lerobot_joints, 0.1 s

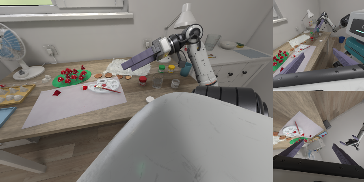R joints -22 49 70 126 -68 88 12, 349 -373 253, 68 57 -45, -30 78 54, 128. L joints 74 31 -43 79 -56 91 -51, 467 36 300, -26 -85 -45, -96 28 2, 128. Torso joints 243. Camera 116 -69 467, 40 -61 -68, -83 -55 0
{"right_j1.pos": -21.6, "right_j2.pos": 48.6, "right_j3.pos": 69.6, "right_j4.pos": 126.4, "right_j5.pos": -68.0, "right_j6.pos": 88.1, "right_j7.pos": 11.6, "right_grip.pos": 100, "left_j1.pos": 74.1, "left_j2.pos": 30.8, "left_j3.pos": -42.8, "left_j4.pos": 79.4, "left_j5.pos": -56.4, "left_j6.pos": 91.0, "left_j7.pos": -50.8, "left_grip.pos": 100, "t1.pos": 242.8}

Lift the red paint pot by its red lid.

{"right_j1.pos": -16.6, "right_j2.pos": 50.3, "right_j3.pos": 62.9, "right_j4.pos": 124.4, "right_j5.pos": -69.6, "right_j6.pos": 89.0, "right_j7.pos": 17.2, "right_grip.pos": 100, "left_j1.pos": 74.1, "left_j2.pos": 30.8, "left_j3.pos": -42.8, "left_j4.pos": 79.4, "left_j5.pos": -56.4, "left_j6.pos": 91.0, "left_j7.pos": -50.9, "left_grip.pos": 100, "t1.pos": 243.3}
